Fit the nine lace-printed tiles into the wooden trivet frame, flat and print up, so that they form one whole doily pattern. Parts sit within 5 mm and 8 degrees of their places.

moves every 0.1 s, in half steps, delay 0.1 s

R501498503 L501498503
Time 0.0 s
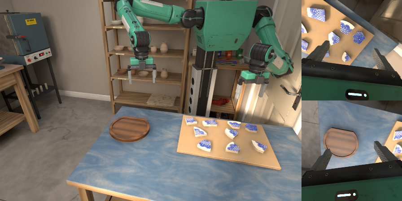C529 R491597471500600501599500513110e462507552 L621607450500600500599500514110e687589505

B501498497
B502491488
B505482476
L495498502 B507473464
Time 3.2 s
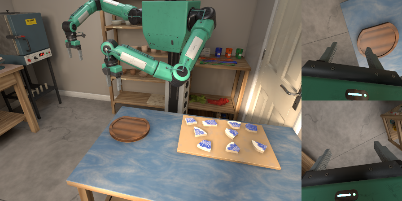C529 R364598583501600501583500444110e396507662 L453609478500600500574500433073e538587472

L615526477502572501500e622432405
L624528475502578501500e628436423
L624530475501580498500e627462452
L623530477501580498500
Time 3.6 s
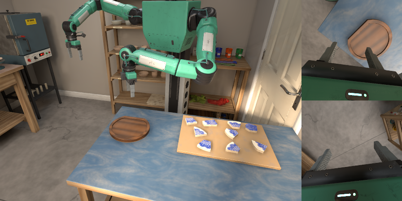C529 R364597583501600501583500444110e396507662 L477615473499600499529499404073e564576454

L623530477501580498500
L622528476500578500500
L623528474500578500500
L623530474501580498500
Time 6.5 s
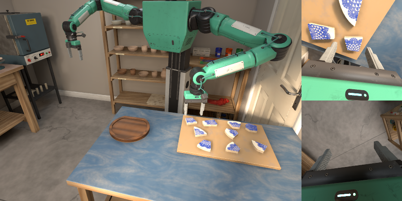C529 R364597583501600501583500444110e396507662 L558637457500600500400500498073e645551465

L500548500
L501540498
L502526501
L502512501
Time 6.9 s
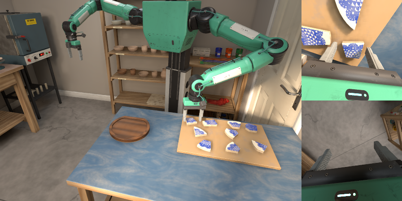C529 R364597583501600501583500444110e396507662 L557647456500600500400500498073e643556465

hold
hold
hold
L502500501500500500479
hold
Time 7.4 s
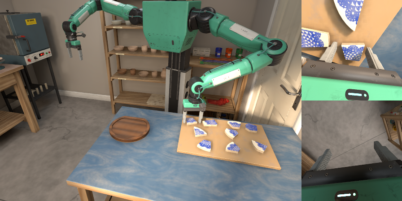C529 R364597583501600501583500444110e396507662 L557649456499600500400499498073e642556465

hold
hold
L502496501
L502490501499500502494
L499476502499496502500
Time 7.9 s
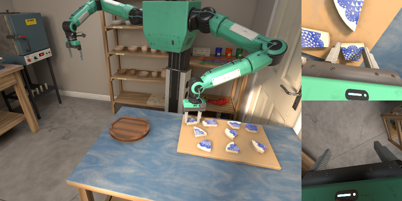C529 R364597583501600501583500444110e396507662 L557649456500600500400500498056e642556465

L492458503500490500500
L474452503500474500500
L448460505500452500500e462512477
L428476506501430498500
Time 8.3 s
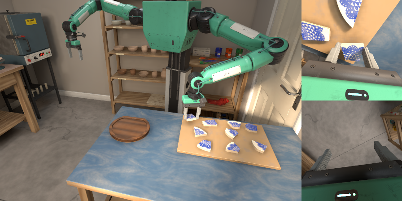C529 R364597583501600501583500444110e396507662 L555641457499600499401499488056e642555464

L411488507500416500500
L406496509500408500500
L405498511500406500500
L405498511499406502500
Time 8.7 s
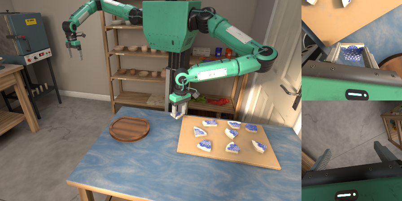C529 R364598583501600501583500444110e396507662 L536638458500600499424500434056e627564458

L406498509499406502500
L404500508499406502500e405548493
L404502508500406500500e404546499
L406506509500406500500e404548508
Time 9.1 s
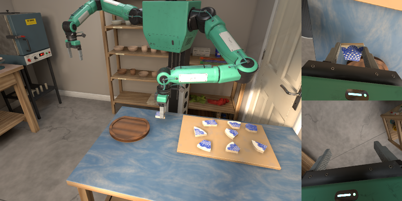C529 R364597583501600501583500444110e396507662 L515638460500600500485500401056e608576455

L405510511499404502500e405548515
L405514511499406502500
L407514507499406502500
L416514507499414502500
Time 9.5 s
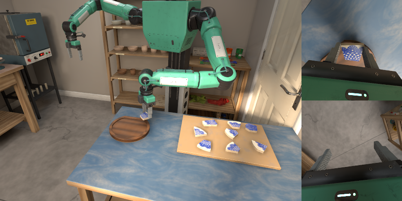C529 R364598583501600501583500444110e396507662 L491641462501600500561500420056e582589460

L429512507499428502500
L450508506499448502500
L474502503499470502500
L490500502499486502500
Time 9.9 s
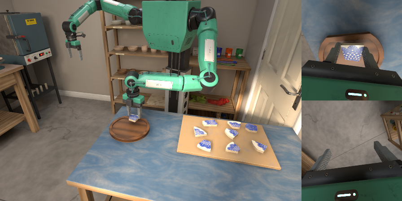C529 R364598583501600501583500444110e396507662 L478644463500600500589500455056e571593464

L500498500
hold
hold
hold
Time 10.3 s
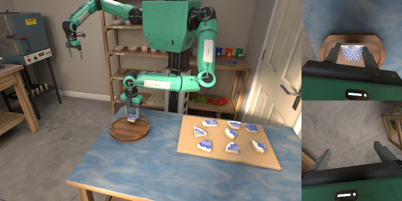C529 R364597583501600501583500444110e396507662 L476644463499600500592501461056e570594465

L503500499
L504504500
L504508502
L504508502500502500500
L504508502
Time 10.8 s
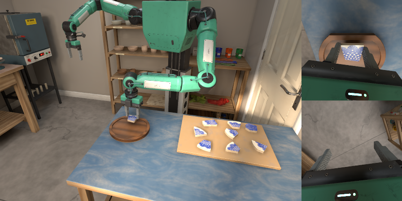C529 R364597583501600501583500444110e396507662 L476645463499600500592500461056e570594466

L502508501500500500500
L502510501
L504510502
L503508504
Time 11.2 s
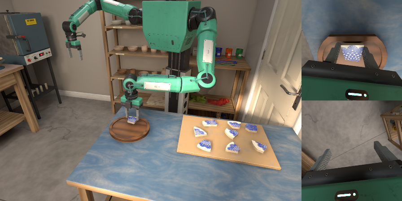C529 R364597583501600501583500444110e396507662 L476647463500600500592500460056e570595466

hold
L504500502
hold
hold
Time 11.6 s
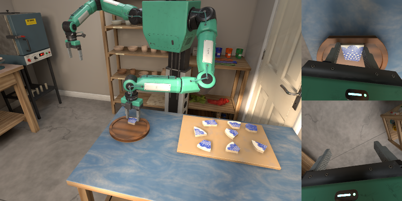C529 R364597583501600501583500444110e396507662 L476649463500600500592500460056e570595467

hold
hold
hold
L503498499
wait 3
L504498502500500500527
hold
hold
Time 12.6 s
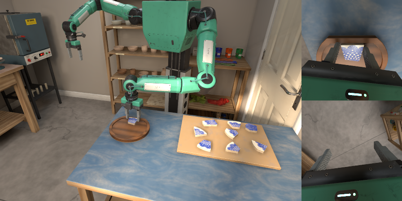C529 R364597583501600501583500444110e396507662 L477649463500600500592500460071e570595467

L503498499
L503494499
L502488501
L507474499500502500500e502486487
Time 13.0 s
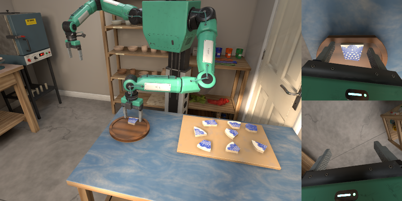C529 R364597583501600501583500444110e396507662 L477648463500600500592500460083e570595466

L518454496500504500500
L538442490500512500500
L565444481500522500500
L590458472500530500500
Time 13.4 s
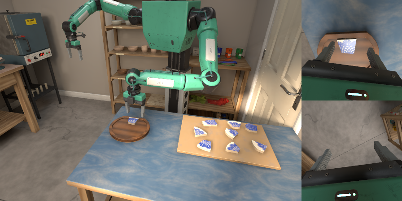C529 R364598583501600501583500444110e396507662 L482638461500600500589500454083e574592463

L608478467500534500500
L617492467500538500500
L620498466500540500500
L618500465500540500500
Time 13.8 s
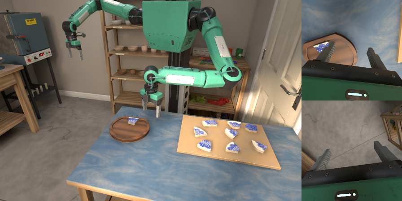C529 R364597583501600501583500444110e396507662 L505634454499600499573500432083e595585459

L618502465501538498500e609450501
L618502465501538498500
L619502464500540500500
L619504464500540500500
